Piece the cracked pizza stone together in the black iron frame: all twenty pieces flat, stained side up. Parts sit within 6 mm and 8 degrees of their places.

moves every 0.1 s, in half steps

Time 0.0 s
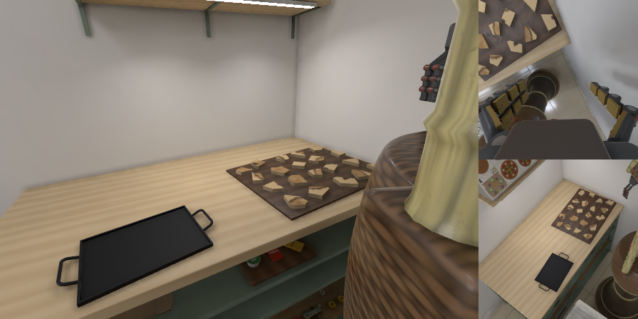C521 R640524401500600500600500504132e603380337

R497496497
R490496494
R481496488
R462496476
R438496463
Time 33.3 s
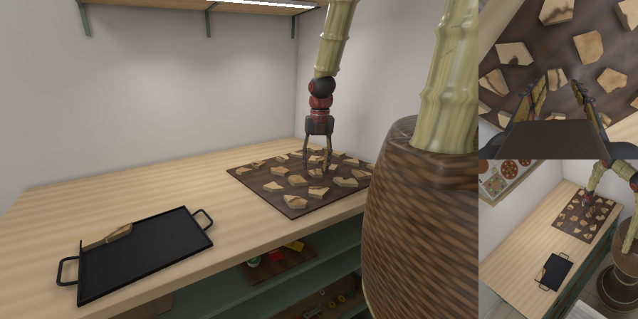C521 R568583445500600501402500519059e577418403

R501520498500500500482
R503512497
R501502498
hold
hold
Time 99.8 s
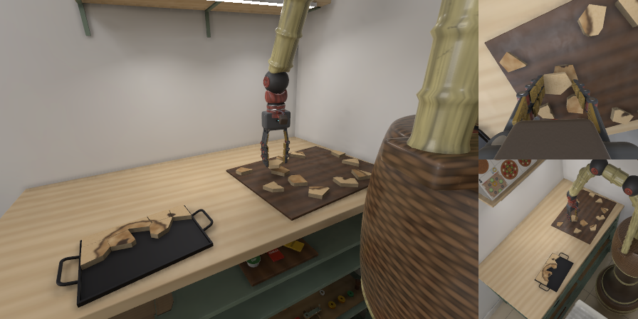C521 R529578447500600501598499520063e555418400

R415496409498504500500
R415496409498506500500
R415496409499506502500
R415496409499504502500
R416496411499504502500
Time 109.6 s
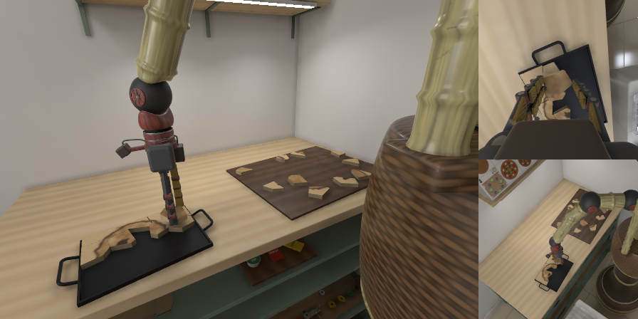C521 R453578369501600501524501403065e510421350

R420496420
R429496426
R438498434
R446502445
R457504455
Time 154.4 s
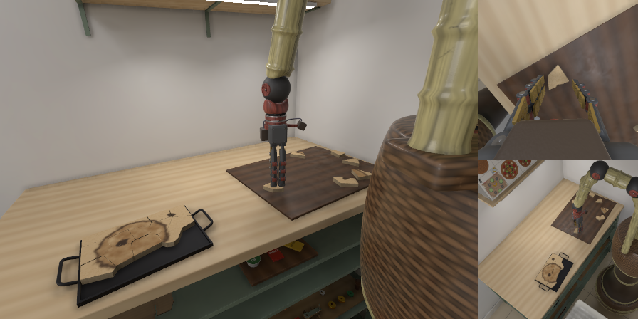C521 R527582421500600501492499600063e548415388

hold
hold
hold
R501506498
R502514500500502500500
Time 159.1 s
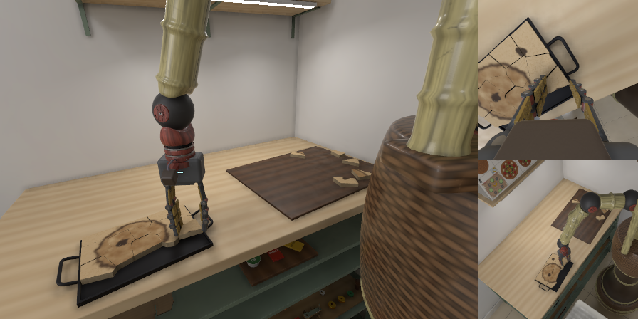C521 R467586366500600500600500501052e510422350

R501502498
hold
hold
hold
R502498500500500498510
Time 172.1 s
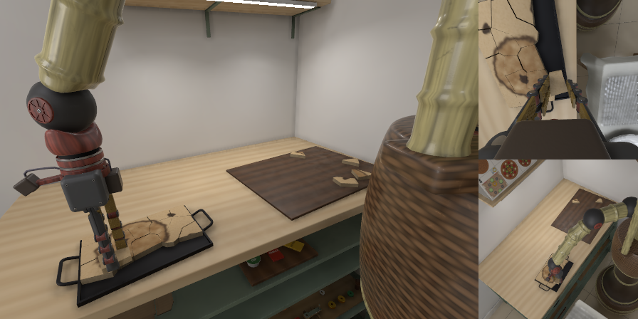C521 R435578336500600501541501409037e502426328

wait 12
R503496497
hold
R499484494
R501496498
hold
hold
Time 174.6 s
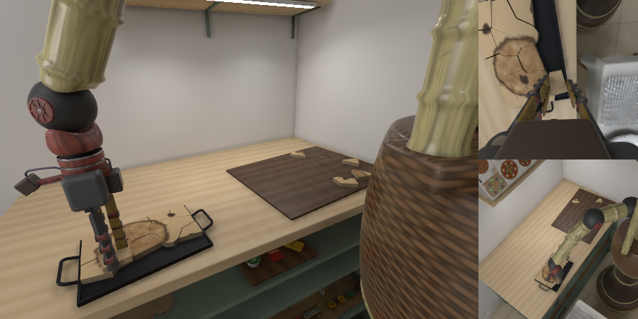C521 R436578336500600501541501409037e502426328

R503496505500502500500 B500500503
R505496513 B500500506
R507496521500504500500 B500500510
R506496527500506500500 B500500513
R508496533500506500500 B500500515
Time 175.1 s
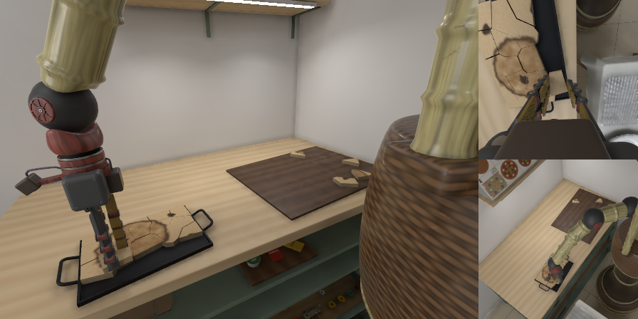C521 R436578337500600500541500409037e502426328

R509496539502506500500 B500500517
R510496543502508501500 B500500520
R510496545500510502500 B500500521
R513496546500510500500 B500500522
R511496549500508500500 B500500522
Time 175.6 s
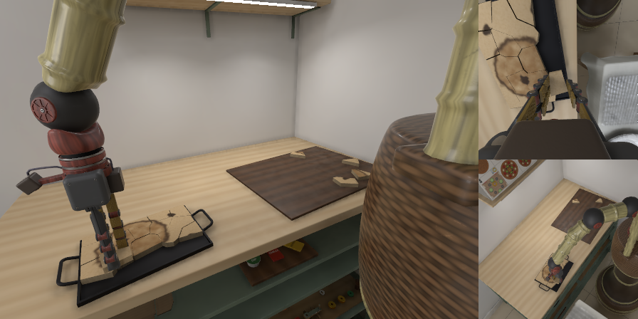C521 R436578337500600500540500409037e501426329

R511496549502508500500 B500500522
R510496545502508500500 B500500522
R510496543502508500500 B500500520
R509496539500508500500 B500500518
R508496535500506500500 B500500517
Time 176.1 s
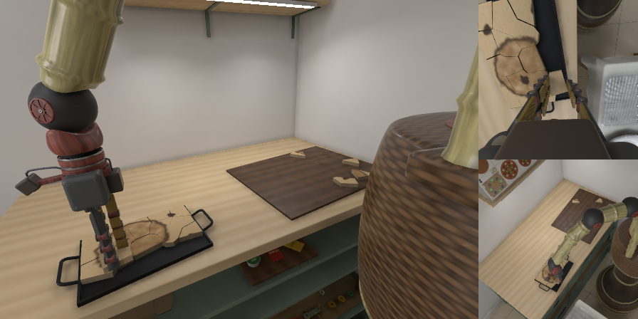C521 R436578337500600501541501409037e501426328

R509494529500504500500 B500500514
R507494521500504500500 B500500511
R506496515500504502500 B500500508
R504496507 B500500505
hold
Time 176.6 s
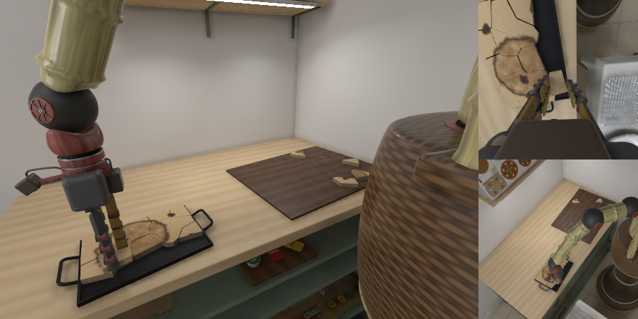C521 R436578336500600501541501409037e501425328

R502496500
hold
hold
hold
R476498477500506500500
R453502458498512500500
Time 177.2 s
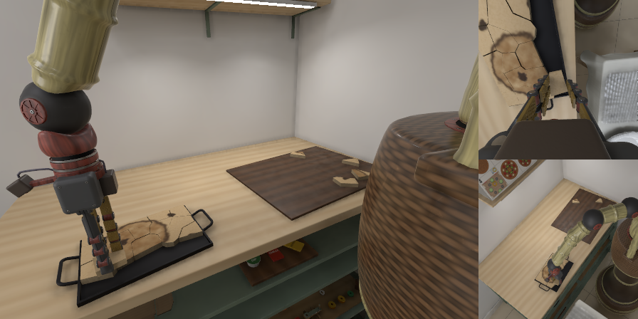C521 R432578334500600500538500408037e500427327

R458514461500514500500
R478526476500514502500
R494518491499510502500
hold
hold
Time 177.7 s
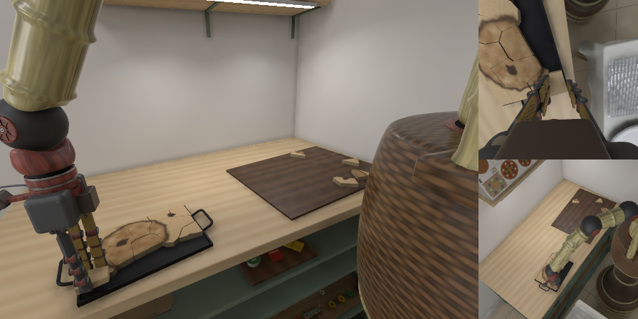C521 R427582330499600500530500405037e496433324

hold
hold
hold
hold
hold
hold
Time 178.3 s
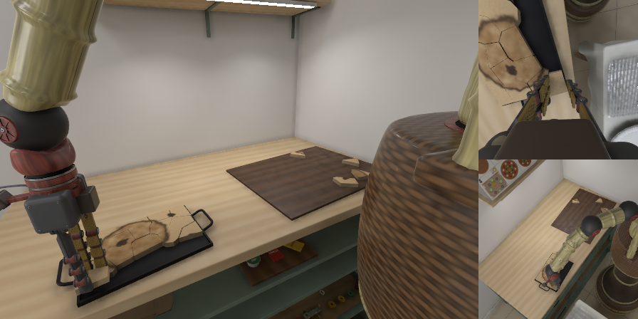C521 R427583329499600500530500405037e496433324

R505496497
hold
hold
hold
R502498500
R504502499
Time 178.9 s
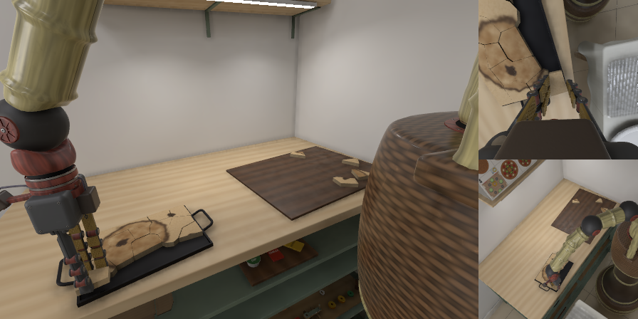C521 R427583329499600500530500405037e496433324

R503506497
R503508497
R502506501
R501504506
R501502504
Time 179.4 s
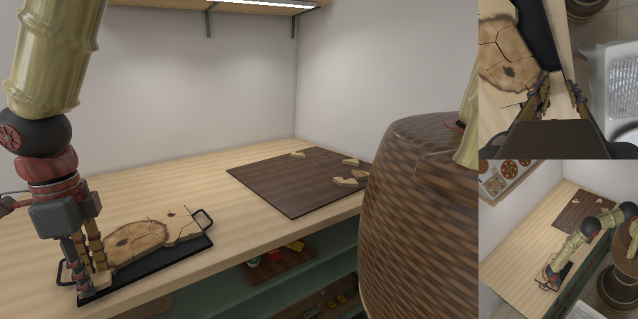C521 R427585330500600500530500405037e496435325

R502500501
R502498500
hold
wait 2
R503496497500500500510
R503496497500500500506
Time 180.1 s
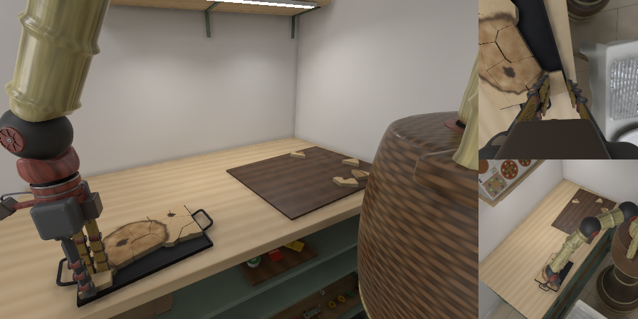C521 R427586330500600500530500405037e495436325

hold
R502496500
hold
hold
hold
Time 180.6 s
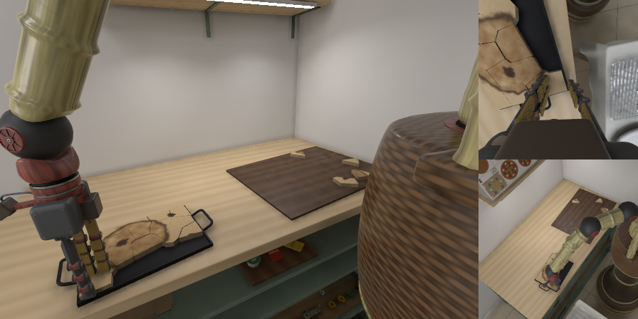C521 R427586330500600500530500405044e495436325

hold
R504488499
R504478499
R516466507500496502500
R542462521500488500500
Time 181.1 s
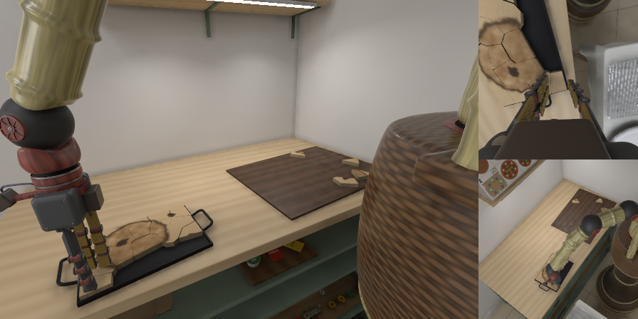C521 R428582331499600500532500405044e497432325

R571466541500476500532
R593478556500462500500
R607490563500452500500
R612496566502448500500
R612496566501448498500
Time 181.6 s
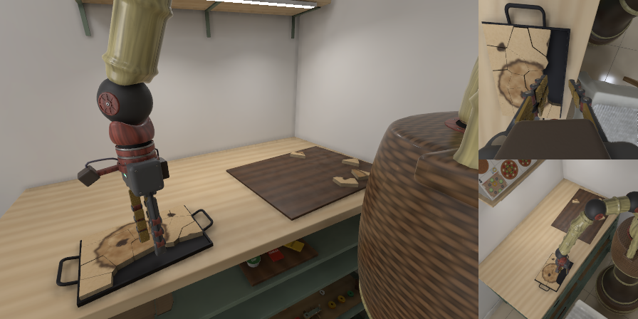C521 R456578347498600500567501426052e508419335

R612496564501448498500
R612498564501448498500
R612498564501448498500
R610496567502448500500
R612496566502448500500
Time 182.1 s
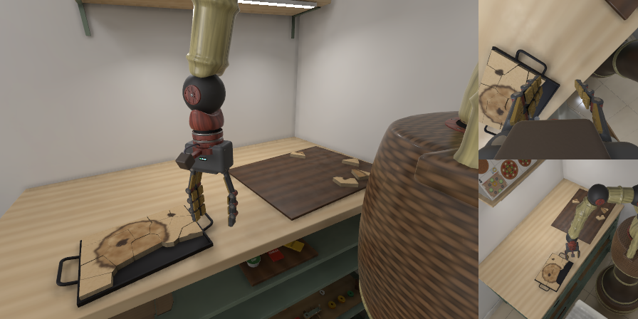C521 R486578366498600500594502467076e520411349

R613498564501448498500
R612498564501446498500
R612498566501446498500
R610496567501448498500
R612498566501448498500
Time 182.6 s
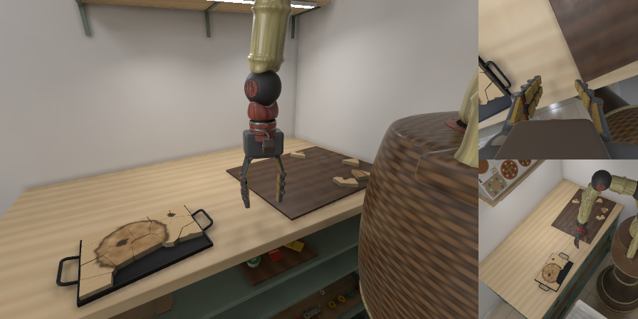C521 R513578382499600500599501511076e535408365

R612498566502448500500
R612498566501448498500
R612496566501448498500
R610496567501448498500
R610498567502448500500
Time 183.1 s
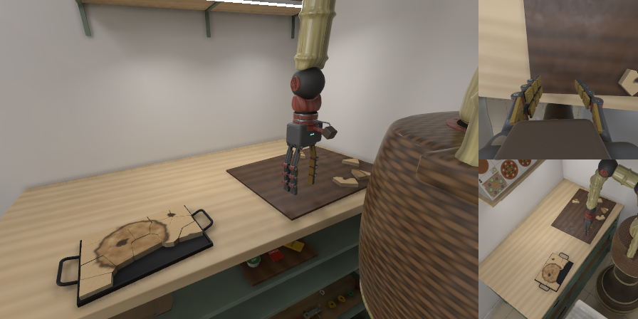C521 R546578402499600500579501561076e555407381

R612498566502448500500
R612496568501448498500
R612498568503448497500
R612498568503448497500
R610496567501448498500
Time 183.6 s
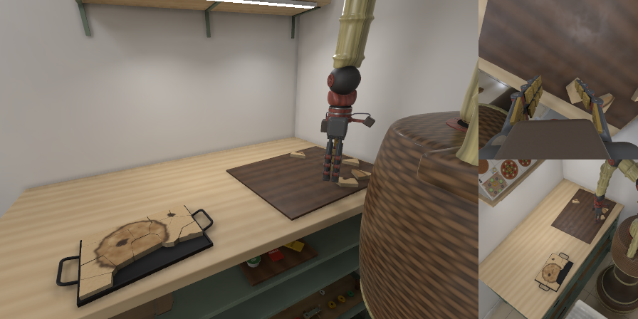C521 R576578420499600500540500591076e579408392

R606496566501448498500
R598498559501448498500
R588498553501448498500
R574500546501448498500
R563500541503450497500
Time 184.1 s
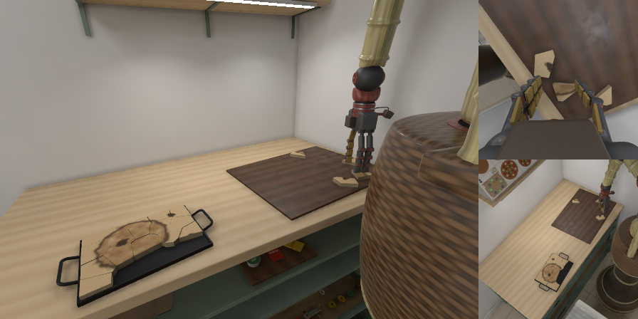C521 R599578434499600500492500600076e597410397

R550504531503458497500
R538508524501470498500
R524512515501482498500
R510510508
R500506502
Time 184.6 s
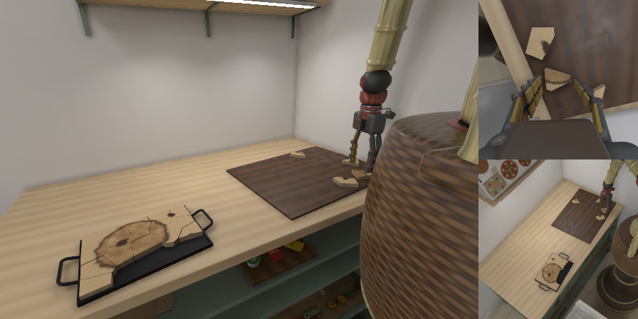C521 R607581439500600501472499596076e603414400

hold
R500498498500500500500
hold
R500498498
R499502496
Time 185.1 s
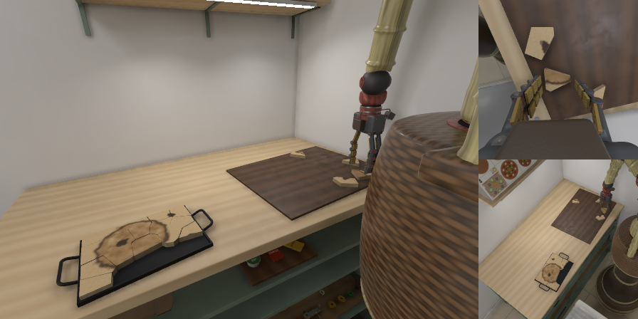C521 R607582439500600501472499596076e603415401

R499510494
R499516494
R497518497
R497514497500500500482
R500508498
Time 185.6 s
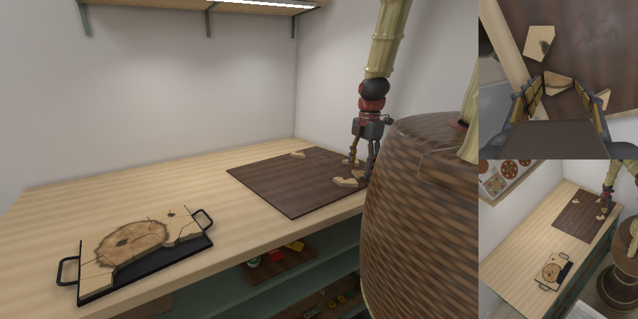C521 R606587438500600500473500596076e603418403

hold
hold
hold
hold
hold
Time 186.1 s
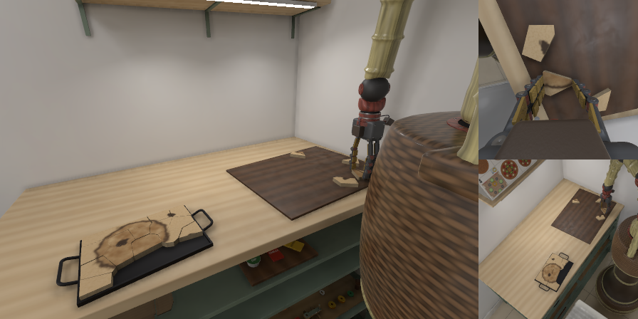C521 R607587438500600500473500596064e603419403

hold
hold
R500498498500500500493
R500498498500500500504
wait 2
R500484498
R495472495
R476460485500502500500
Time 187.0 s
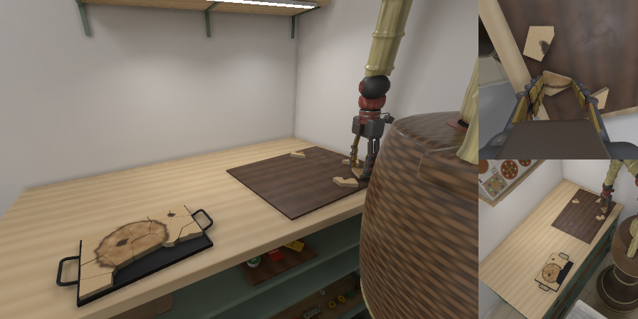C521 R606584439500600501473499596064e603417402

R452458468500506500500
R421466453500510500500
R398482440500512500500
R388492434500514500500
R388496434499514502500
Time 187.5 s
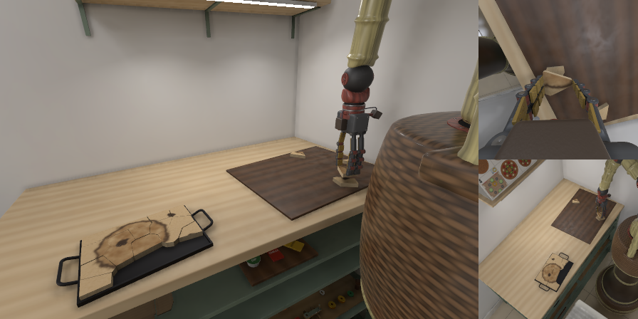C521 R588578428501600501480499598064e587408394

R388498434499514502500
R390498433499516502500
R390498431499516502500
R390498433499514502500
R390498433499514502500
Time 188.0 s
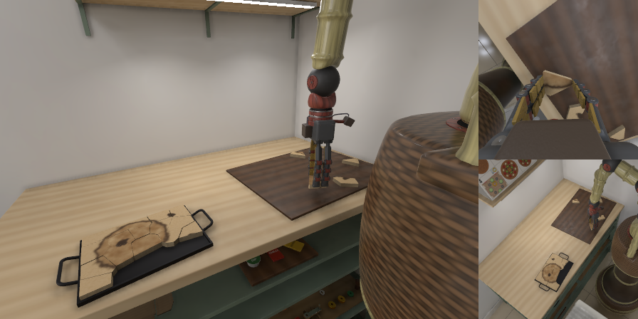C521 R554578408501600501496499600064e563407385

R390498433499514502500
R390498433499514502500
R390498433499516502500
R390498433499516502500
R388498436499514502500
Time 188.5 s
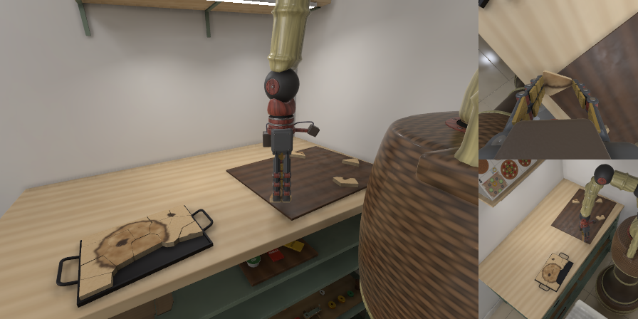C521 R523578391501600501510498599064e542408370

R388496434499514502500
R388496434499516502500
R390498433497516503500
R388498434497514503500
R388496436499514502500
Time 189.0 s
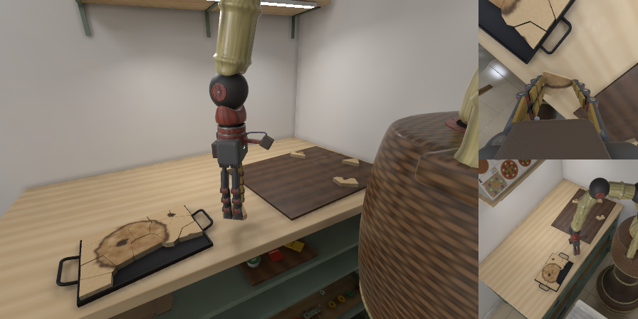C521 R492578373501600501524499597064e525411355

R390496435499516502500
R393496437499516502500
R400498439499514502500
R410498447499514502500
R421498453499516502500
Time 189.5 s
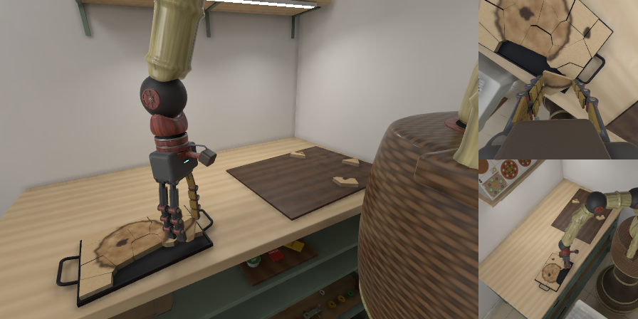C521 R464578357501600501537499593064e513417342

R431500461499516502500
R443506466499514502500
R457512475499510502500
R473514482500506502500
R488514491
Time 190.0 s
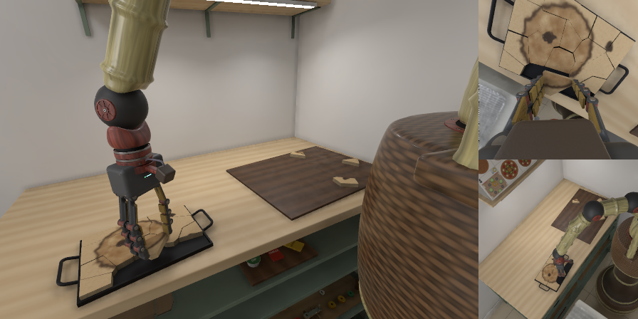C521 R450581349500600501548499588064e506423336

R497508497
R502502500
R502498500
hold
hold
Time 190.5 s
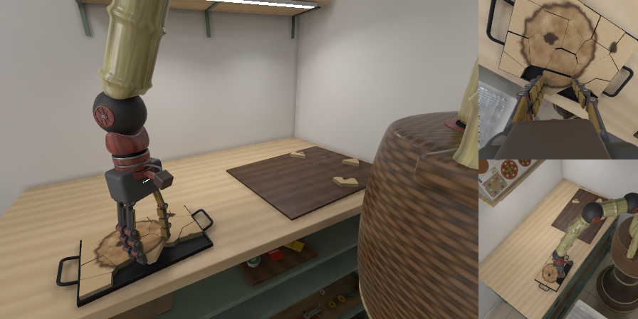C521 R449583349500600501548499588064e505425336

hold
hold
R503500497
R503504497
R503506497
R502506500
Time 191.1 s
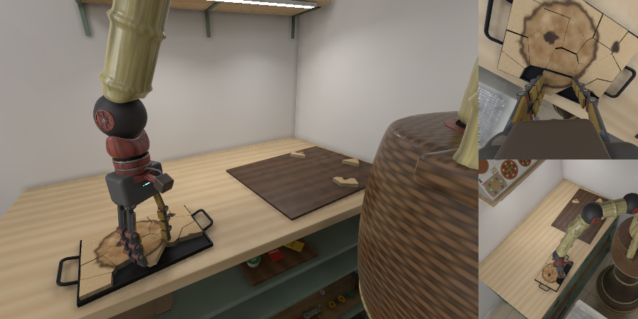C521 R449585349500600501548499588064e505426336

R500504502
R497504505
R499502504
R502502501
hold
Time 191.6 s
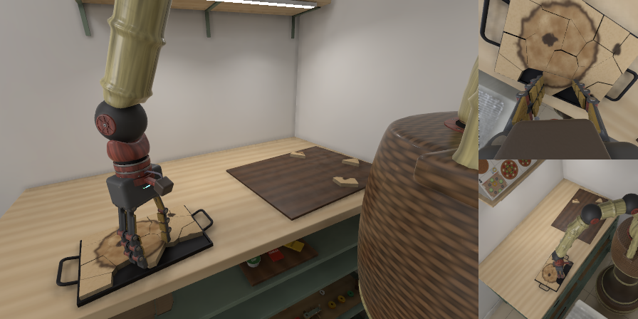C521 R448586350500600501548500588064e504428337

hold
hold
R501498498500500500510
R502498500500500500506
hold
hold
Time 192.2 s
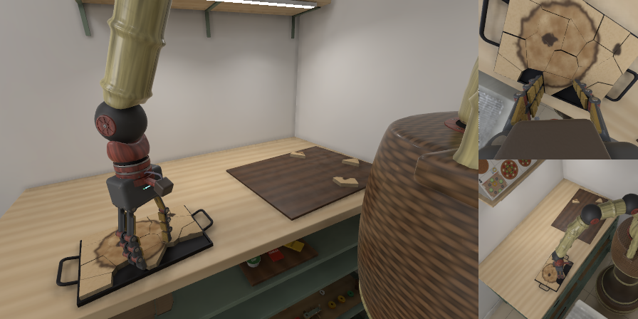C521 R448587350500600501548499588070e504428337

hold
hold
R503488497
R503476497
R516466509500504500500
R541460525500510500500
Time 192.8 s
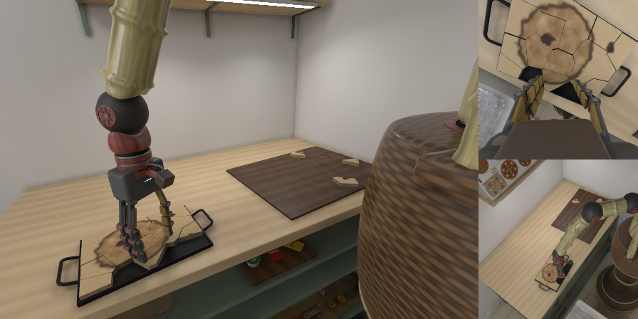C521 R451582351500600501550499587070e505425337

R568464546500520500495
R593476563500532500500
R607488572500540500500
R610494575500544500500
R610498575501544498500
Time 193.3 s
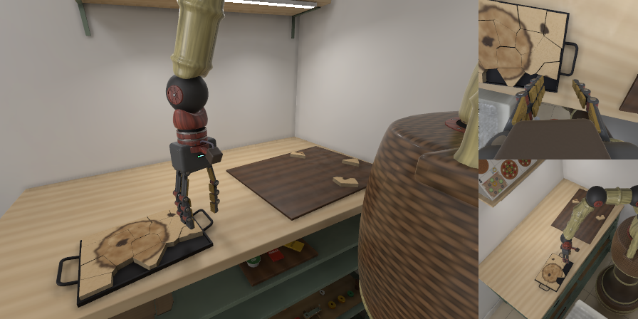C521 R477578369499600500576501565065e518414349

R609498573501544498500
R609498573501542498500
R611498573501542498500
R612496575501544498500
R612496575501544498500
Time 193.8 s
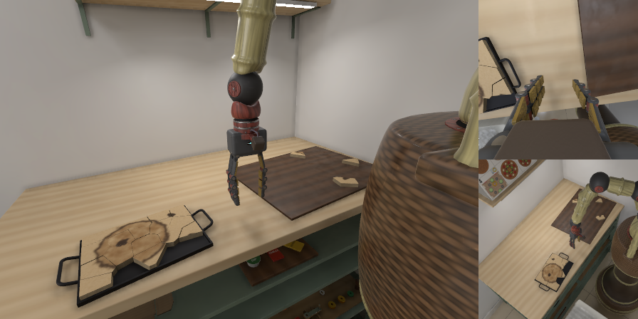C521 R506578390499600500595501530065e533410365

R610498575502544500500
R608498575502544500500
R612498575500544498500
R610496575501544498500
R610498575501544498500
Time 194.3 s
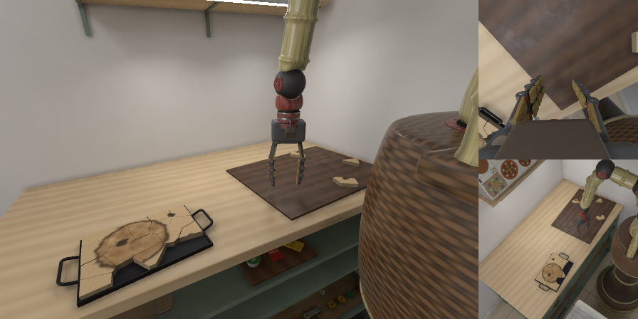C521 R533578408499600500600501493065e552409381

R610498577501542498500
R610496577501542498500
R610496577501544498500
R610498575501544498500
R610498577501544498500
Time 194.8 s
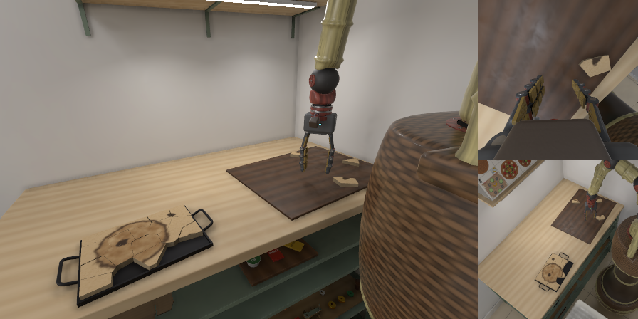C521 R565578431499600500587501450065e573411393

R610496577501544498500
R610496577501544498500
R607498574500542498500
R603498572501542498500
R596498568501544498500
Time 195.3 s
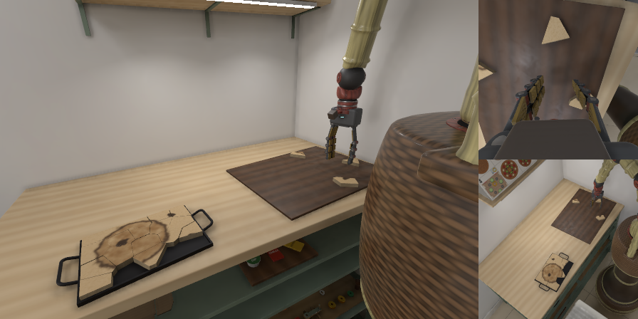C521 R594578451499600500559501419065e593415402

R584496561501544498500
R571498551501544498500
R561500543501542498500
R549504536501536498500
R537508526500526498500
